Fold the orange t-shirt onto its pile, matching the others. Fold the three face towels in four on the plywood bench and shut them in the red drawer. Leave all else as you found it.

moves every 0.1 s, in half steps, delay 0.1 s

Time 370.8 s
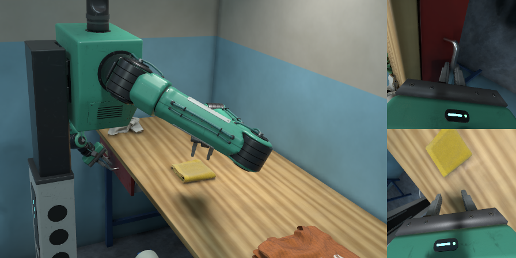C522 R520685638484594530598517498050e551628531 L415749730563571533437571467012e374628754

L499496497500500500494
L499496497500500500494
L499496497500500500494
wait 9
L494494495
L489494492
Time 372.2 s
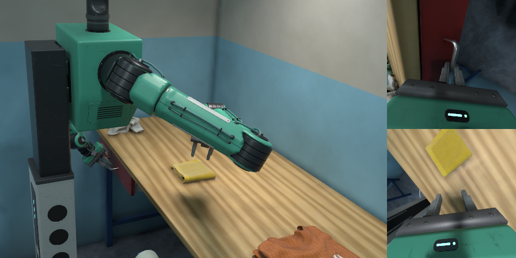C522 R520685638484594530598517498050e551628531 L415749730563571533437571467012e374628754

L481494488e500500500
L476494485e503502499
L471494482
L467496481
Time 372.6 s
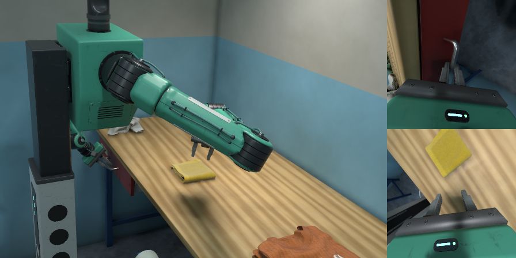C522 R521685639484594530598518498050e551628531 L414749730563570533438571467012e375628754

L457496475
L444496469
L437496465
L437496465
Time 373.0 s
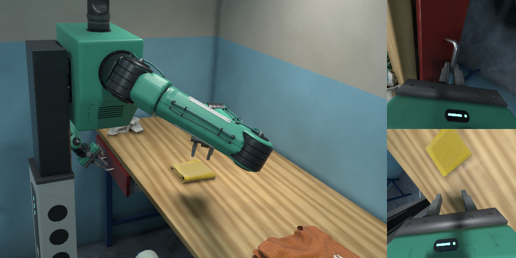C522 R520685638484594530598518498050e551628531 L409749727563570533438572467012e373629753

L439496466e474506489
Re504494502 L439496466e472506488
L437496465
L437496465
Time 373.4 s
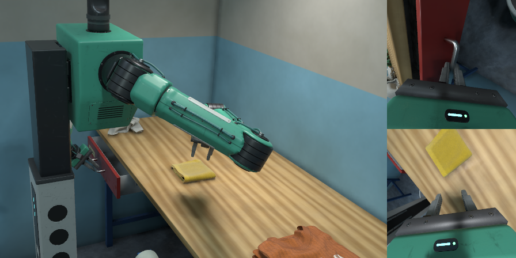C522 R520685638484594530598518498050e551628531 L399749722564570533439572467012e369631750

L437496465
L439496466
L436496467
L440496468
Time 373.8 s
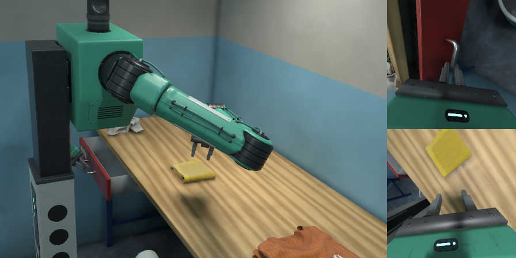C522 R520685638484594530598518498050e551627531 L390749717564569533439572468012e367634748

L454496476
hold
hold
hold
